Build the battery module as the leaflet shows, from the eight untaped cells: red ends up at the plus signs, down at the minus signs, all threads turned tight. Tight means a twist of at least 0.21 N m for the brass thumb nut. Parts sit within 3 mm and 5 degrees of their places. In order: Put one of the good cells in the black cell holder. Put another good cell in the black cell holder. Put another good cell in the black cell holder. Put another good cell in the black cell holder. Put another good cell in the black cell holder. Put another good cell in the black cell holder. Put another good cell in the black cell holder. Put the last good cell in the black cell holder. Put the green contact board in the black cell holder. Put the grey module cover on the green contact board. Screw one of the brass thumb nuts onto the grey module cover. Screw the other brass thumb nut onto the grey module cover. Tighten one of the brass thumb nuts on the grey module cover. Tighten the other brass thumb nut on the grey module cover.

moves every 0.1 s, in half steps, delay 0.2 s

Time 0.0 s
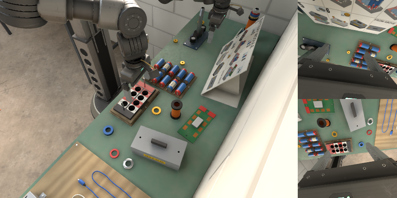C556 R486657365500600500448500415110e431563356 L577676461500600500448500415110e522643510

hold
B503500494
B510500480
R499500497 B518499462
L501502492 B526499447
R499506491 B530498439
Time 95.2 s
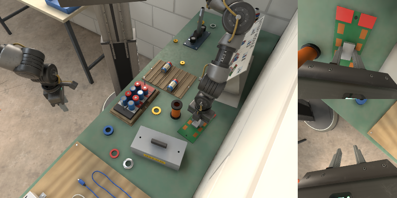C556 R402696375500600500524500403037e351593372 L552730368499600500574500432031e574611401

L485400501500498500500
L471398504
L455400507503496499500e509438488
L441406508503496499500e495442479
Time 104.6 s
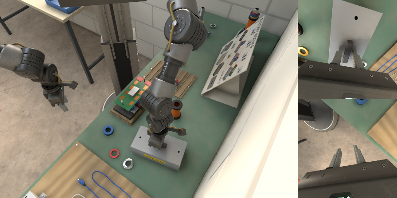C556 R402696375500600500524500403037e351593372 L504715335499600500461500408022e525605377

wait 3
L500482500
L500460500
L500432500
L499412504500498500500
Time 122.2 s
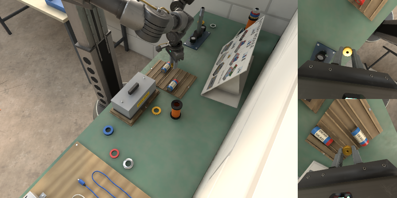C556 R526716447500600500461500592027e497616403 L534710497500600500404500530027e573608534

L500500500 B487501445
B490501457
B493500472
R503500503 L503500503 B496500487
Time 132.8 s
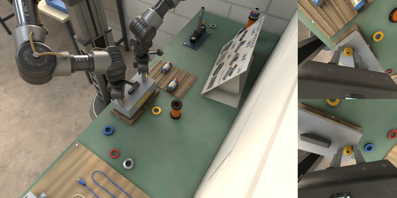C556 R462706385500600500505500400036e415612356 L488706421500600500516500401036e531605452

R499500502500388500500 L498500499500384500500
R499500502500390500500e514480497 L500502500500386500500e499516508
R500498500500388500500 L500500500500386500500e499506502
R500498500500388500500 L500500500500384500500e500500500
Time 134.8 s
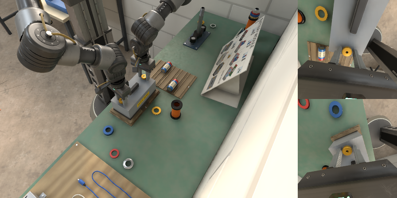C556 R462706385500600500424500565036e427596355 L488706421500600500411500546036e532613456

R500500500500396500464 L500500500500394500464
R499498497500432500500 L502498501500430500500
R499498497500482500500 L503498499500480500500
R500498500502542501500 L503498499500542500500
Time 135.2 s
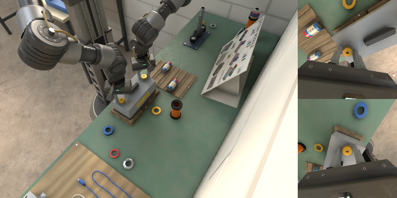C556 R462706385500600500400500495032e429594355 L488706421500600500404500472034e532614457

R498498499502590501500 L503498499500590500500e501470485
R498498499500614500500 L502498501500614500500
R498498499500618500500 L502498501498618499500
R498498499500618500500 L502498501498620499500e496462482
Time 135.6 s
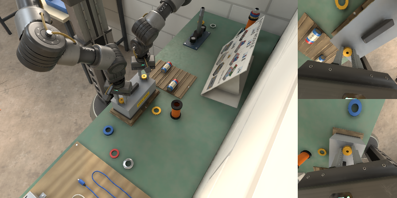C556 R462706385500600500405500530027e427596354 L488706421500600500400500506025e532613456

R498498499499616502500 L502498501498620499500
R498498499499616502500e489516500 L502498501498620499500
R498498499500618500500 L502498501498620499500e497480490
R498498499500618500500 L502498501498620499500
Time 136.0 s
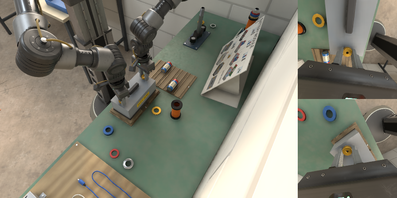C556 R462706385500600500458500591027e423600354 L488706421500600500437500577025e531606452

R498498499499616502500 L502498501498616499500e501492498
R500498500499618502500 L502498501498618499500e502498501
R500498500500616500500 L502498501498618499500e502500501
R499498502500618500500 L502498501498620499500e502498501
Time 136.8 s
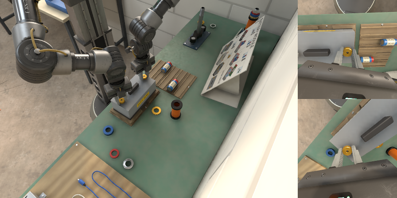C556 R462706385500600500594500534027e417608355 L489706421500600501583500555025e529603450

R501498503500618500500 L502496501499618502500e504500501
R501498503500616500500 L502496501499616502500e504498501
R501498503500616500500e500498500 L502496501497616501500e504498501
R502498501500616500500 L502496501499616502500e504498501
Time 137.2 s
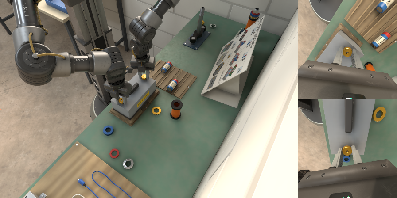C556 R462706385500600500588500453027e415612356 L489706420500600500597500475025e529603450

R502498501500616500500e497502501 L502496501499618502500e504498501
R502498501500616500500e501496498 L501496503499616502500e504498501
R502498501500616500500 L501496503499616502500e506498502
R502498501500616500500 L501496503500616500500e504498501
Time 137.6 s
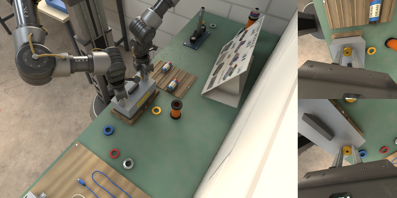C556 R462706385500600500525500403027e414613356 L489706420500600500547500412025e530603450

R500498500500616500500 L501496503500616500500
R500498500500618500500e490512503 L499496502500616500500
R500496500500610500510 L499496502500610500511
R500496500500572500509 L499496502500572500500
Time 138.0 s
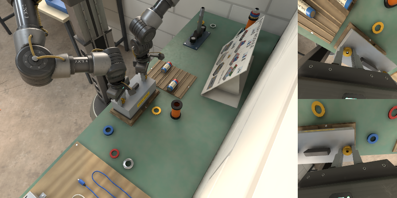C556 R462706385500600500446500416027e414615357 L489706420500600500468500405025e529602450

R500496500500528500500 L499496502500528500500
hold
hold
L502500501500500500500
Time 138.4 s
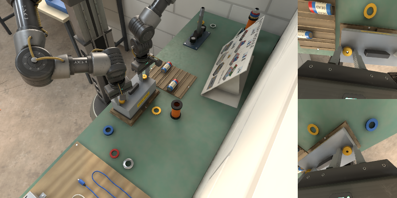C556 R462705385500600500416500446036e413616357 L489706421500600500432500427036e527597448

hold
L500500500
hold
R499500502
hold
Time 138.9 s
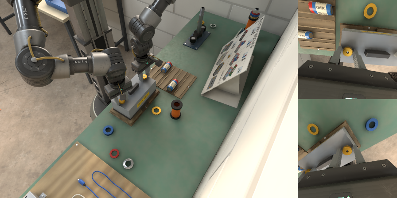C556 R462706385500600500416500445036e413616357 L489706421500600500432500427036e528597448

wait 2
R500500500500454500500 L500500500500454500500
R500500500500408500500 L500500500500408500500
R500500500500384500500e509480493 L502500501500384500500
R502498501500384500500 L500500500500384500500
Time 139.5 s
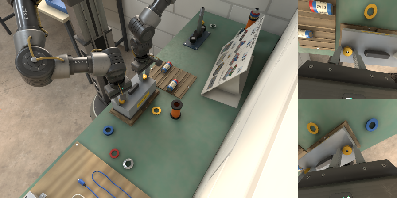C556 R462706385500600500422500437036e413616357 L489706421500600500439500420036e528598448

R500498500500384500500 L500500500500384500500
R500498500500384500500 L500500500500384500500
R498500499500384500500e511478493 L500500500500384500500
R500500500500384500500 L500500500500384500500
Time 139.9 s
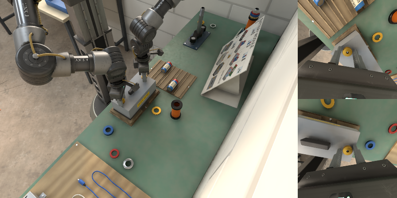C556 R462706385500600500493500400036e415613356 L489706421500600500517500402036e531605452

R502500501500384500500 L500500500500386500500
R502500501500384500500 L502500501500384500500e502514507
R500498500500384500500 L499500502500386500500e498500499
R498498499500384500500 L500498500500386500500e498500499
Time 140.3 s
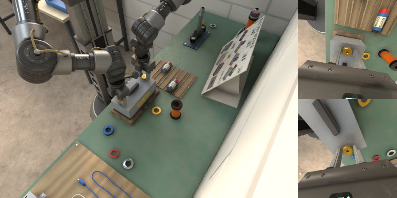C556 R462706385500600500569500428036e417609355 L489706420500600500584500446036e532612456

R500500500500384500500 L498500499502382501500e499496497
R499500502500386500500 L500500500502384501500e497500497
R502498501500384500500 L500500500501384498500e498500499
R500498500500384500500 L501500503500384500500e500500500
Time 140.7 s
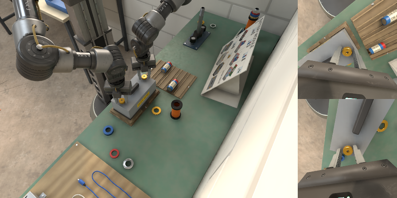C556 R462706385500600500600500501036e420605354 L489706421499600500597501525036e532612456

R500500500500382500500 L499500502500384500500e500502500
R499500502500382500500e518476498 L500498500502382501500e499496497
R500500500500384500500 L500500500502384501500e498502499
R500498500500384500500 L501498498500384500500e500500500
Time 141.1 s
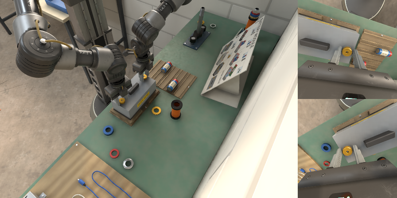C556 R462706385500600500566500575036e423601354 L489706421500600500547500588036e532612456

R500500500502384501500e504492500 L499500502500384500500e500500500
R500498500500384500500 L500500500500384500500e498500499
R498500499500384500500e498502499 L499500502502382501500e498498499
R500500500500384500500e498502499 L500500500502384501500e498502499
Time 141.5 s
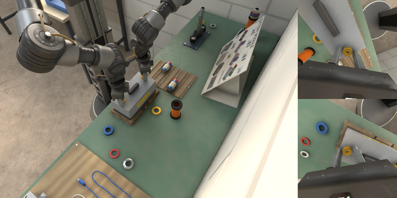C556 R462706385500600500490500600036e426597354 L489706421500600500467500594036e532612456

R499500502500382500500 L500500500500384500500e500500500
R500500500500384500500e498500499 L500500500500384500500e500500500
R502498501500384500500 L500498500500382500500e500502500
R499500502500390500464 L500500500502390501464
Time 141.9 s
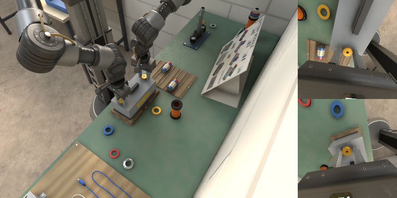C556 R462706385500600500420500560036e427596354 L489706421500600500408500540036e532613456

R500498500500428500500 L499500502502430501500
R500500500502480501500 L501500503500480500500
R500500500500542500500 L500500500498540499500
R498500499500588500500 L500500500500588500500e499472487
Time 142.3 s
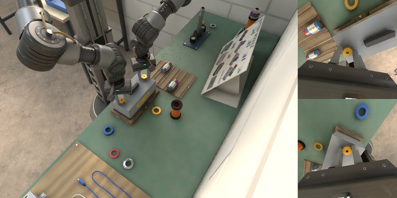C556 R462706385500600500400500494027e428595354 L489706421500600500404500471035e532615457

R498500499500612500500 L500500500500612500500
R498500499500618500500 L500500500500620500500
R498500499500618500500 L500500500498618499500e496464482
R498500499500616500500 L500500500498616499500
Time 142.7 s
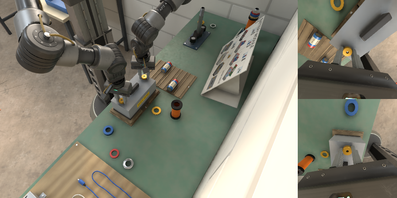C556 R462706385500600500409500541025e425598354 L489706421500600500402500518027e531611455

R497500501500616500500 L499500502498616499500
R497500501500616500500 L499500502500616500500e493480489
R499500502500618500500 L499500502500618500500e497494497
R499500502500616500500 L499498502498618499500e497496497
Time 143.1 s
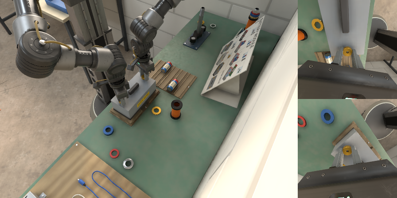C556 R462706385500600500469500595025e421603354 L489706420499600500447500585027e531604451

R499500502500616500500 L499498502498616499500e498500499
R499500502500618500500 L499498502498618499500e501506503
R499500502500618500500 L499498502498616499500
R499500502500616500500 L499498502498616499500e502498501
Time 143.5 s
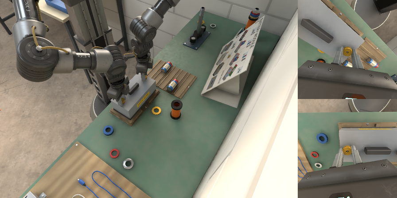C556 R462706385500600500549500587025e419607355 L489706420500600500528500596027e530602450

R499500502500616500500 L499498502498616499500e503504503
R499500502500616500500 L499498502500616500500e500500500
R499500502500618500500 L501498503500618500500e502500501
R499500502500616500500e495508502 L501498503500616500500e503504503
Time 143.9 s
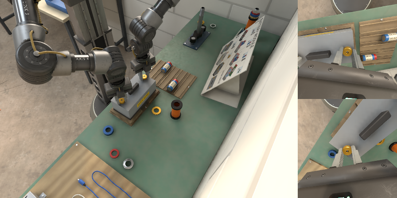C556 R462706385500600500597500523025e416611356 L489706420500600500589500545027e530603451

R499500502500616500500e503494499 L501498503500616500500e502498501
R499500502500616500500 L501498503500616500500e502498501
R499500502500618500500e496504500 L501498503500618500500e504502501
R499500502500618500500e501498498 L501498503500618500500e502498501
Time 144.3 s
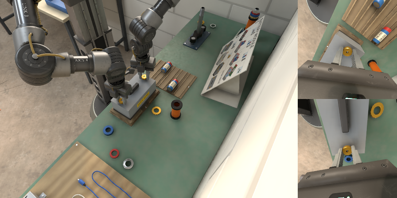C556 R462706385500600500582500443025e415612356 L489706420500600500594500465027e530603450

R500500500500614500500 L501498503500616500500e502498501
R502498501500616500500e500498500 L501498503500616500500e504500501
R500498500500616500500e503498499 L501498503500616500500e502496501
R502498501500616500500 L501498503500616500500
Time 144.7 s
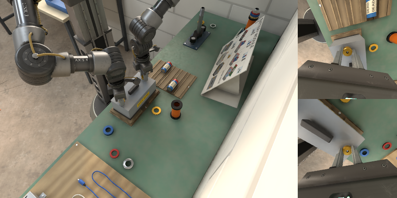C556 R462706385500600500514500401025e415613356 L488706420500600500536500407027e530603450

R502498501500618500500 L501498503500618500500
R500498500500610500511e493514506 L501498503500610500510
R500498500500572500500 L502498501500572500500
R501500503500530500500
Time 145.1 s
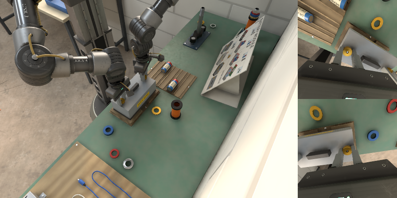C556 R462706385500600500437500422025e414614356 L488706420500600500457500410027e529600449

R501500503 L502498501498504499500
hold
L500500500500500500500
hold
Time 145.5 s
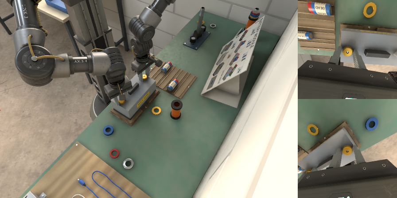C556 R462706385500600500415500447036e413615357 L489706421500600500430500428037e527597448

hold
hold
hold
R500500500500454500500 L499500502500454500500
